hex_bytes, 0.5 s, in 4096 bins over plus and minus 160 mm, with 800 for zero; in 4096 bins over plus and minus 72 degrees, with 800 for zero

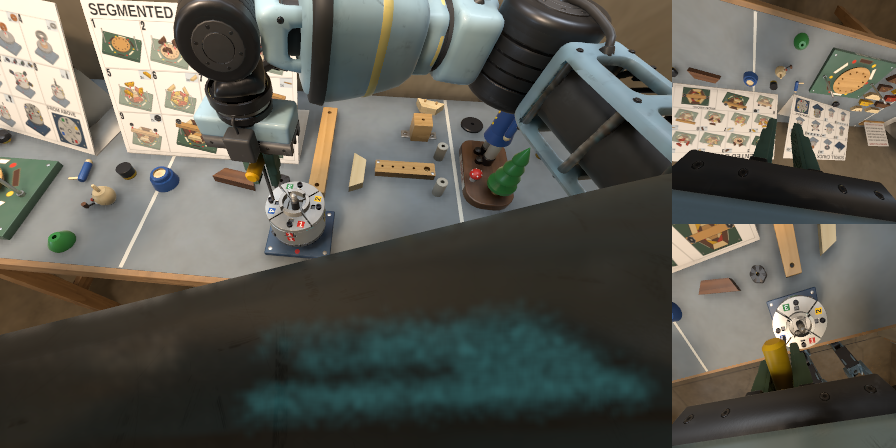R -105 349 287, -1 100 0, 99 1 -15, 18. L -476 227 243, -14 82 56, -98 -19 4, 21. Base. Head -15 60. Camera 541, 0 87 50, 100 0 0

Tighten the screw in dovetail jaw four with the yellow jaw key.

8667A18027F87FE2C7FFF800800800800800800CE3800800800800800
